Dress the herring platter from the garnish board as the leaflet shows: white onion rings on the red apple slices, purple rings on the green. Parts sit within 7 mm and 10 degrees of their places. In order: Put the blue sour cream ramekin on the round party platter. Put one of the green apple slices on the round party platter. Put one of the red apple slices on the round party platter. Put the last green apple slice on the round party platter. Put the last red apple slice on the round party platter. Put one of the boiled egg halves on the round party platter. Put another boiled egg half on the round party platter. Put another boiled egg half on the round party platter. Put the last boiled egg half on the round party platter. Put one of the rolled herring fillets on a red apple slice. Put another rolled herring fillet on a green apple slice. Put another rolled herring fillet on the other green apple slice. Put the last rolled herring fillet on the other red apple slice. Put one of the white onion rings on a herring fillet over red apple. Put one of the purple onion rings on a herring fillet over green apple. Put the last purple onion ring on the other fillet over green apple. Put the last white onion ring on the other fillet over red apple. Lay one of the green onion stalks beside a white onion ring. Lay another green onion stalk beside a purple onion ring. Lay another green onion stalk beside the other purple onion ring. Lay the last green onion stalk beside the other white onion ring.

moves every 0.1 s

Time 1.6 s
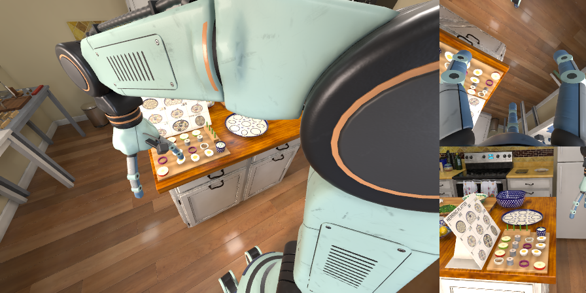C544 R453582313499600500412499453142t500418647i571541647m429541647e530513271

hold
B502498500
B509494500
B517488500
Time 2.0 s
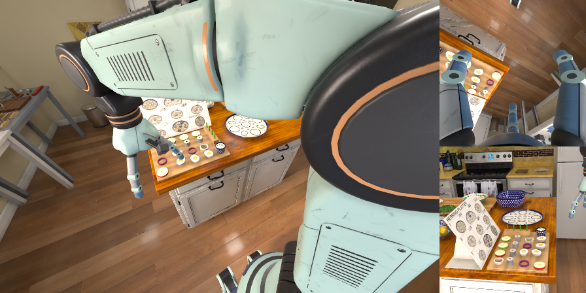C544 R453581314499600500412499453142t500418647i571541647m429541647e530513272

B526482500
B533477500
B539472500
B543469500
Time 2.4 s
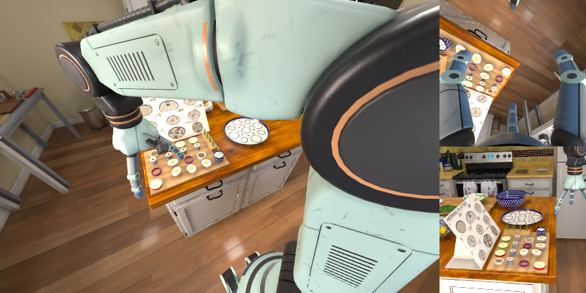C544 R453582313499600500412499453142t500418647i571541647m429541647e529513269

B547467499
B548466499
B549465500
B547467500
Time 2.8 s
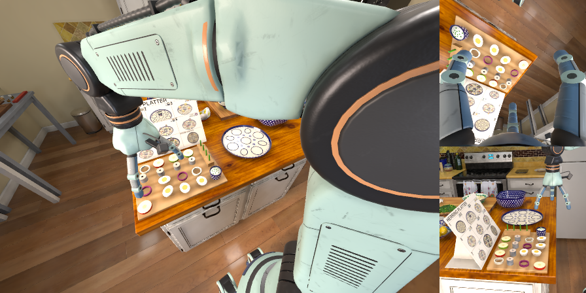C544 R453582313499600500412499453142t500418647i571541647m429541647e530513271

B545469500
B541471500
B536475500
B528480500
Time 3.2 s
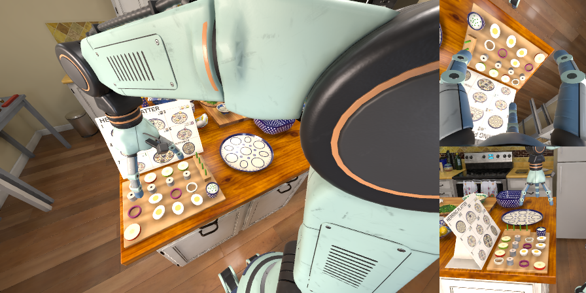C544 R453582313499600500412499453142t500418647i571541647m429541647e529513268

B520486500
B512491500
hold
hold
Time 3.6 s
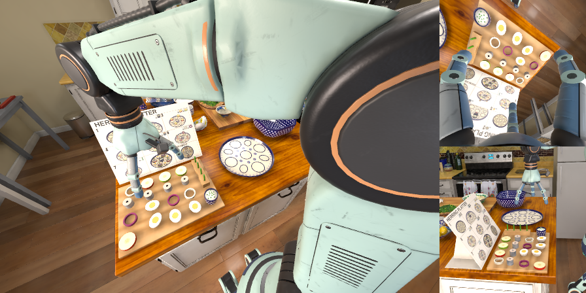C544 R453582313499600500412499453142t500418647i571541647m429541647e530513271

hold
hold
hold
hold
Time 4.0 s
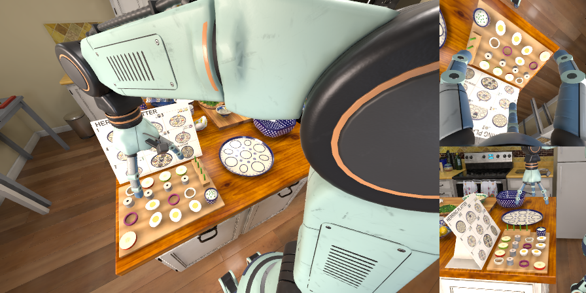C544 R453582313499600500412499453142t500418647i571541647m429541647e530513271

hold
R501501500t500501500i499500500m501500500
R504505501t500512500i490494500m510494500
R509510503500500499500
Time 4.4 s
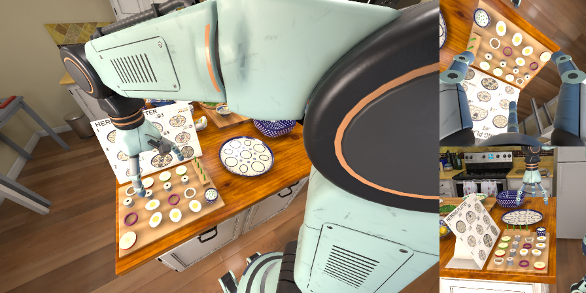C544 R454583314499600500412499453140t500422647i567539647m433539647e530513271

R516517504t500510499i491495499m509495499
R521523505t500507499i491495499m509495499
R526530506t500506500i490494500m510494500
R529534508t500505500i490494500m510494500
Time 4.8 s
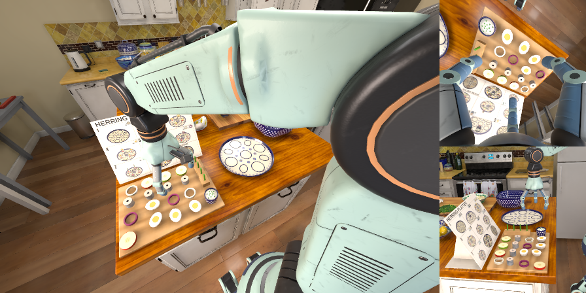C544 R464595316500600500412500453108t500436647i553530647m447530647e534512270

R530536508t500506500i489494500m511494500
R530536508t500507500i490494500m510494500
R530536507t500508500i490494500m510494500
R530537507t500509500i496497500m504497500
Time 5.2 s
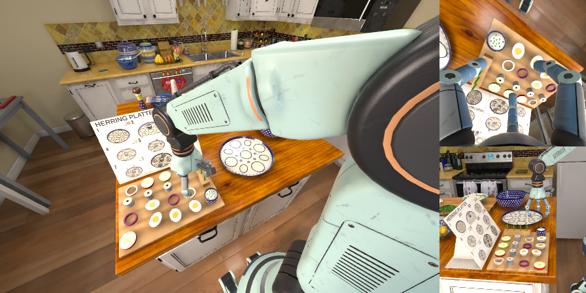C544 R478612320500600500412500453083t500445646i541523647m459523647e537512269

R529537507t500509500i496498500m504498500
R527536507t500509500i496498500m504498500
R523533506t500501500i498499500m502499500
R518528505t500506499i490494498m510494498
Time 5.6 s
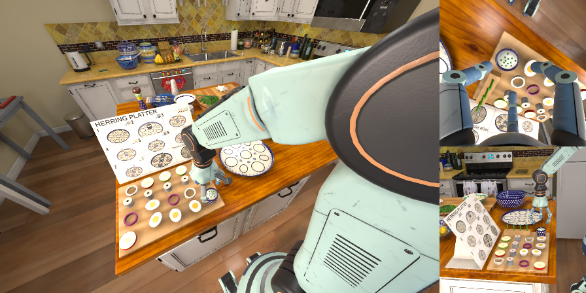C544 R489627323500600500411500453073t500452646i537521647m463521647e536512271

R511521503t500505500i499499500m501499500
R506514501
R503507500m497502501
R501502500
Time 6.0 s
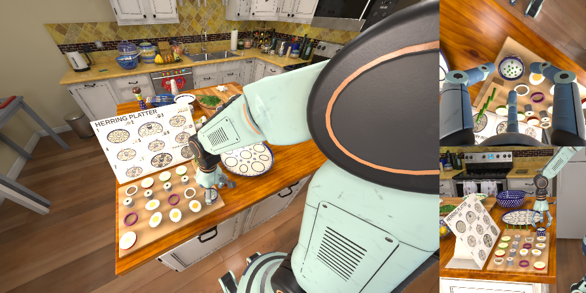C544 R491632324500600500411500453068t500458646i536521647m464521647e534513274

hold
hold
R501508501
R502516502
R501519502
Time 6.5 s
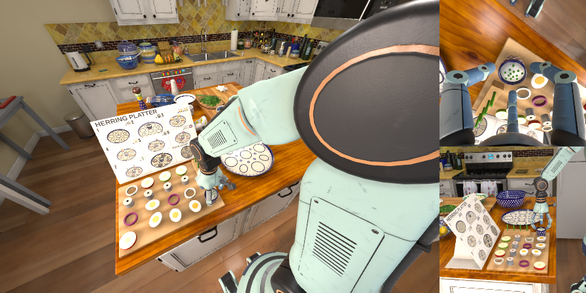C544 R492637324500600500411500454068t500458646i536521647m464521647e533514276

R500517501t500506500i495497500m505497500
R500513500t500512500i490494500m510494500
R500509499t500501500i498499500m502499500
Rt500505499i493496498m507496498
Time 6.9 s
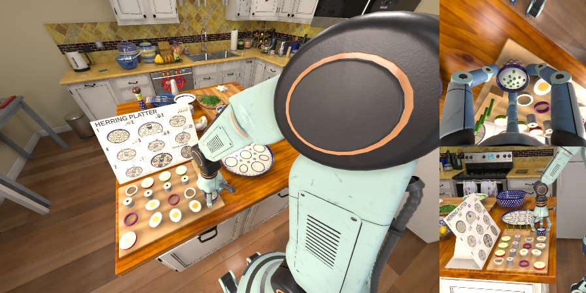C544 R492642324500600500411500454056t500464647i531517647m469518647e530515279

R500501500t500506498i492496497m509495497
hold
Rt500506499i492496498m509495498
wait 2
R501493501
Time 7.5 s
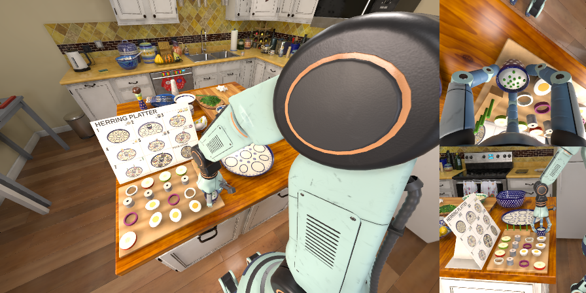C544 R492642324500600500411500454052t500466646i529517646m471517646e530515279

R502486503
R507482510
R513480519
R519482529
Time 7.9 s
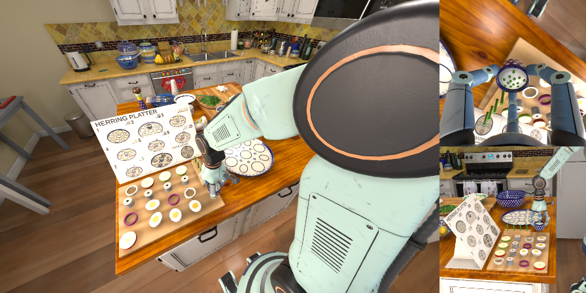C544 R496634331500600500411500453052t500466646i529517646m471517647e533514277

R524487536
R526491539
R527494540500500500500
R527497540
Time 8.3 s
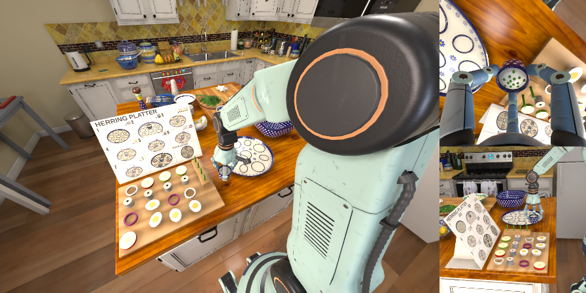C544 R506630346499600500412499453052t500466646i529516646m471517647e534515282

R527499541
R526500540
R527502540
R527503540
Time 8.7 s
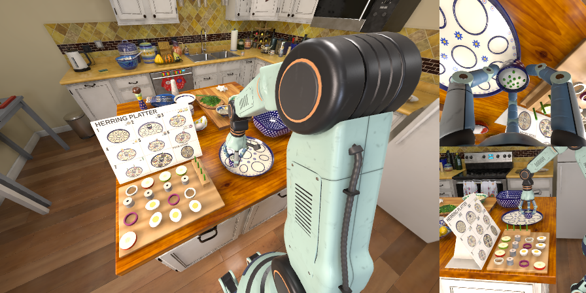C544 R520630366499600499412499453052t500466646i529516646m471517647e535520293

R527505540
R527506541
R526508538
R522509533
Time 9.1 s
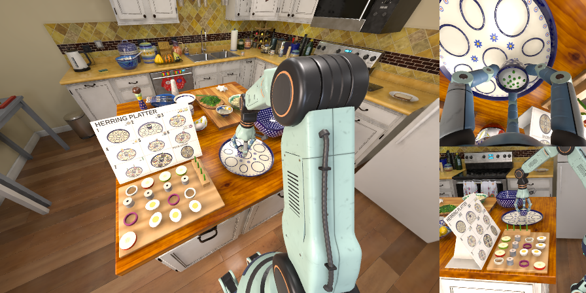C544 R532634383500600499412499453052t500466647i529516646m471517647e537527306

R517510526
R511510518
R507509510
R503505504
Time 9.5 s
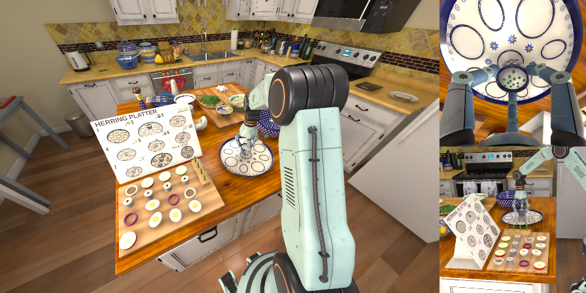C544 R536638390500600500412500453052t500466647i529516646m471517647e539532314

hold
hold
hold
hold
R502505500
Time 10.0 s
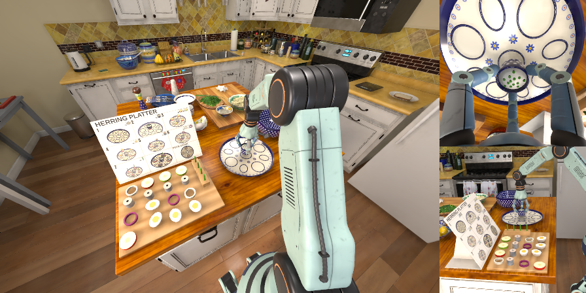C544 R536638390500600500412500453052t500466646i529516646m471517647e539533314

R504509500
R503510500
R501509500
R500507500
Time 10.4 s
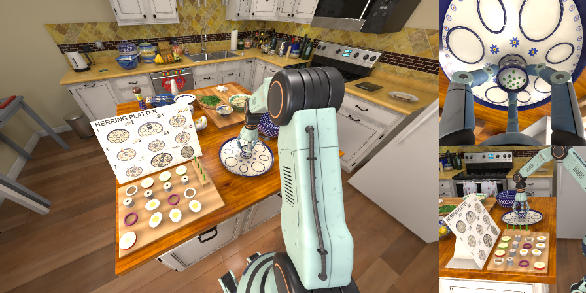C544 R537642390500600500412500453052t500466647i529516646m471517647e540534316

R500505500t500505499i494497499m506496498
Rt500502500i498499500m502499500
R500501500t500499500i501500500m499501500
Rt500497500i503501500m497502500
Rt500495500i504502500m496502500
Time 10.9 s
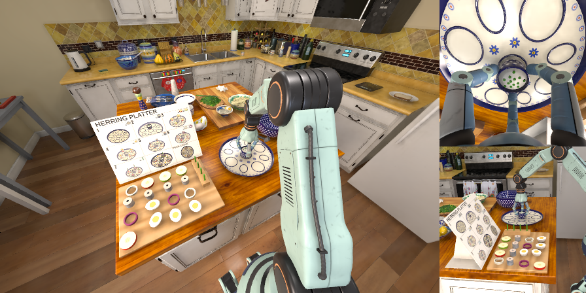C544 R537643391500600500412500453056t500464647i531517646m469518647e540535317

hold
hold
R500493500i501501500
R500485500i501501500
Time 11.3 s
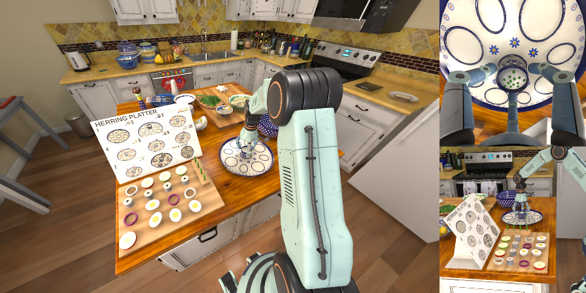C544 R537642390500600500412500453062t500460647i534519646m466520647e540534316

R498476499
R493469497i501501500m499501500
R481467493499502500500
R468469489499505500500
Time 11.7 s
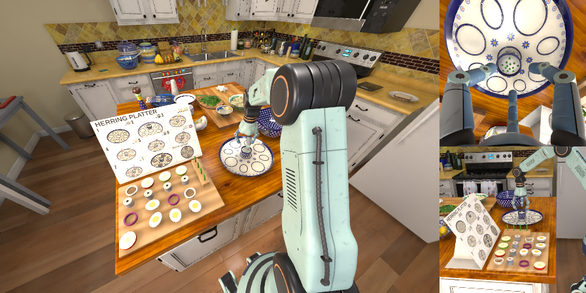C544 R533630389500600500411500454064t500460647i535520646m466520647e538530310

R460475487500507500500
R457482485500509500500
R455487484500510500500
R455490484500509500500
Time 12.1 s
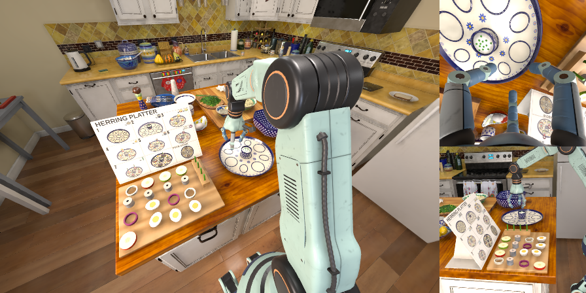C544 R514621382500600501406501467064t500460647i535520646m465520647e533526303

R454493484499509500500
R453496483499509501500
R452499483500509501500
R453501483500509501500
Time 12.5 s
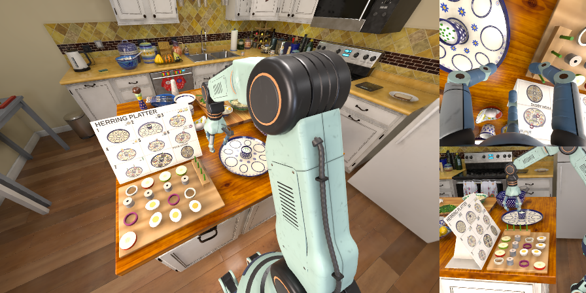C544 R494619375500600500402501480064t500460647i535520646m465520647e526525300

R453504483500510501500
R453506484500510500500
R454509484500509500500
R455512484500509501500
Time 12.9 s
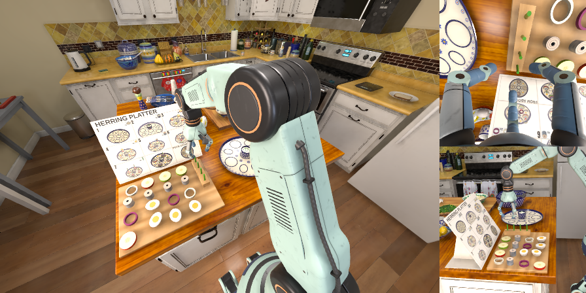C544 R473621367501600500400501495064t500460647i535520646m465520647e518528300

R456517484500509501500
R460522486500509501500
R468525489500509501500
R479524493500509501500
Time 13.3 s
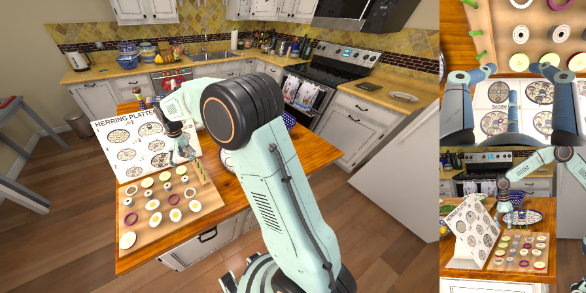C544 R457629362500600500400500507064t500460647i535520646m465520647e509533302

R489520496500508501500
R496515498500506500500
R499508499
R500503500
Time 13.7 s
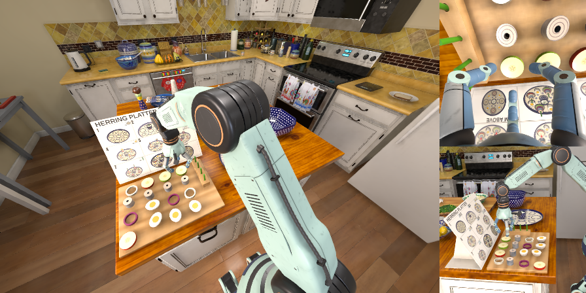C544 R452637360501600500402501518064t500460647i535520646m465520647e506536303

hold
hold
R501509501
R501518502
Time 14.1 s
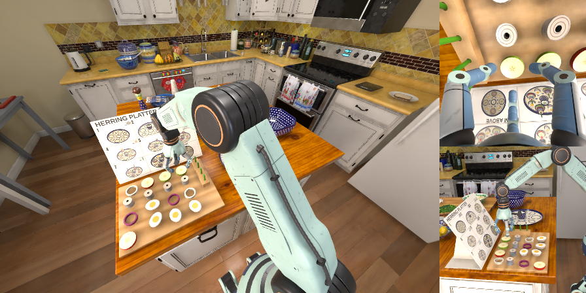C544 R452639360500600500402500518064t500460647i535520646m465520647e505537304

R501520502
R501518500t500505500i495497500m505497500
R500513500i491495500m509495500
R500508500t500505500i496498500m504497500
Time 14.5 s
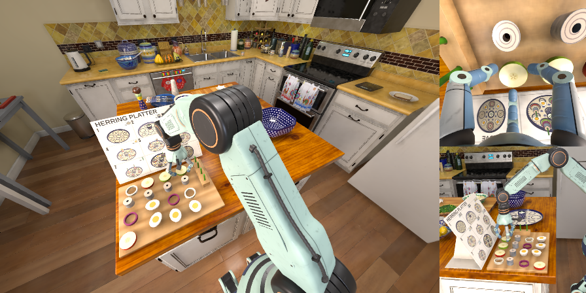C544 R453647361500600500402500518056t500464647i531518646m469518647e504539306

R500504500t500505500i496498500m505497500
Rt500501500i499500500m502499500
Rt500504499i494497499m506496498
Ri493496498m507496497
hold
Rt500504499
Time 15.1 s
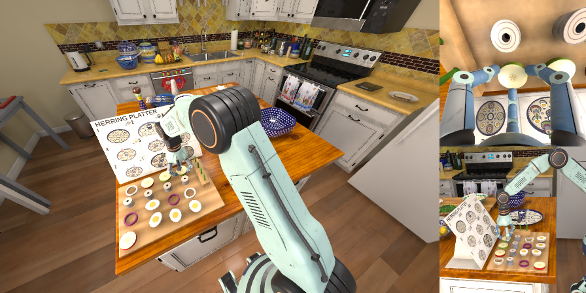C544 R453648361500600500402500518050t500467647i528516646m472516646e503540306

R500499500
R500493500m506497499
R500485500
R502474500
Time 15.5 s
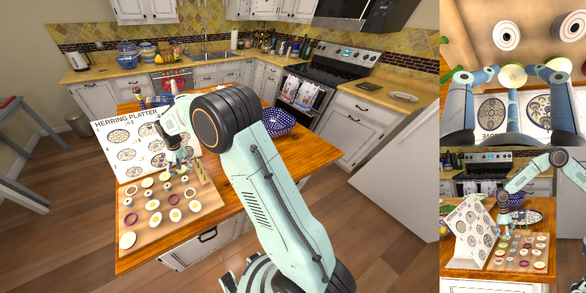C544 R453644361500600500402500518050t500467647i528516646m472516646e504538305

R506467501
R519465502
R532467503
R543476504
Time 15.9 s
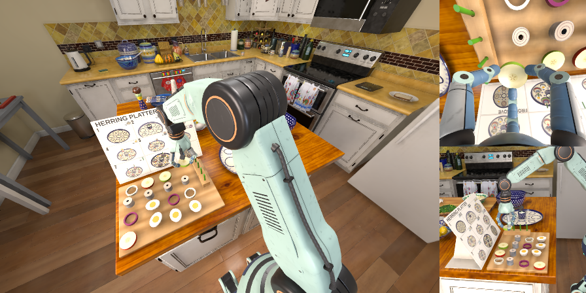C544 R461630361500600500402500518049t500467647i528516646m472516647e512531301

R549485504
R551492504
R552496504
R552500505
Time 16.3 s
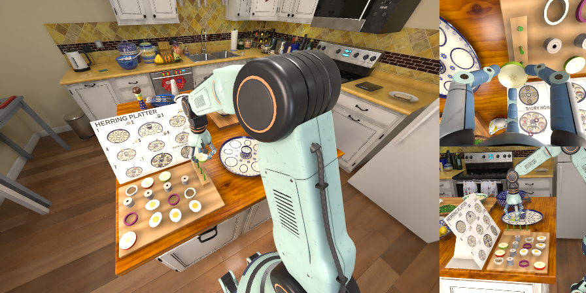C544 R483625363500600500402500518049t500467647i528516646m472516647e523524296

R552503505
R552506504
R551507504
R550508504500500500500
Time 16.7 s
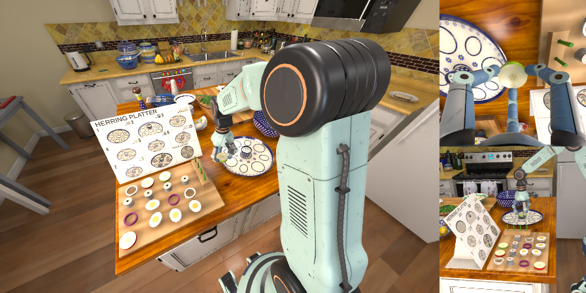C544 R506627365500600500402500518049t500467647i528516646m472516647e531521294

R550509504
R550511504
R550513505
R550515504
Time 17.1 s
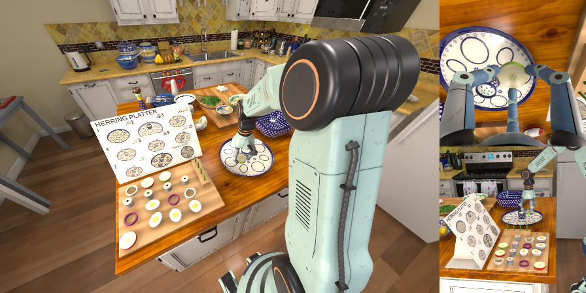C544 R529632367499600500402499518049t500467647i528516646m472516647e538521296

R548516504
R541516503
R532515503
R521513502500500499500
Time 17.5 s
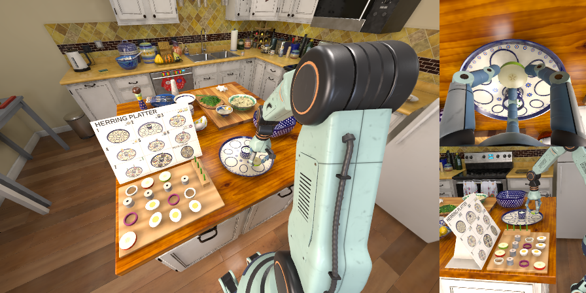C544 R547639369499600500402499518049t500467647i528516646m472516647e543523301

R513511501
R506506501
hold
hold
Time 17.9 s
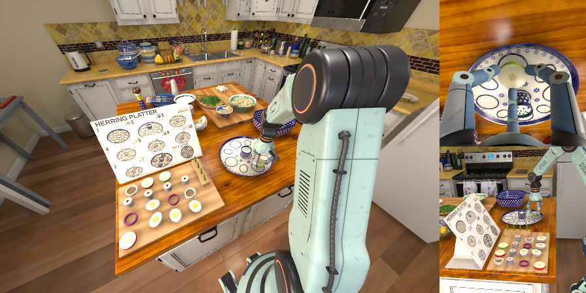C544 R551642369500600500402500518049t500467647i528516646m472516647e544524303

hold
R500506500
R500511500
R500512500
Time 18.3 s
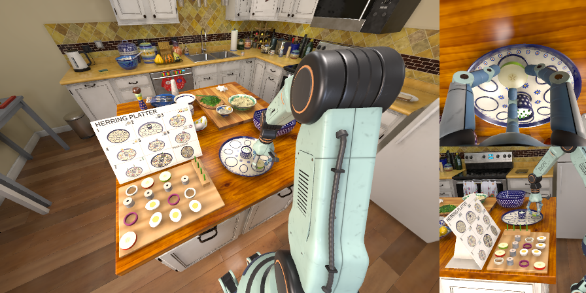C544 R551645369500600500402500518049t500467647i528516646m472516647e544525304

R500510500
R500507499
R500504499t500503499i496497499m505498499
R500503500t500501500i499499500m502499500
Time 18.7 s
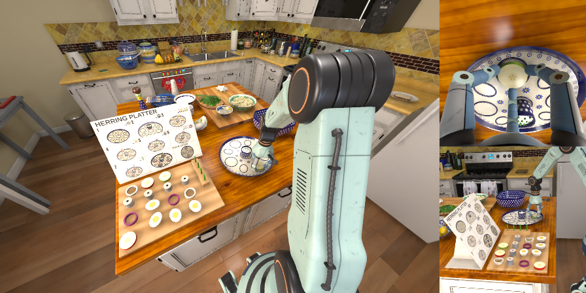C544 R551648369500600500402500518050t500467647i528516646m472516647e544526306

Rt500499500i501501500m499500500
Rt500497500i503502500m497501500
R500500500t500495500i504503500m495503500
Ri503502500
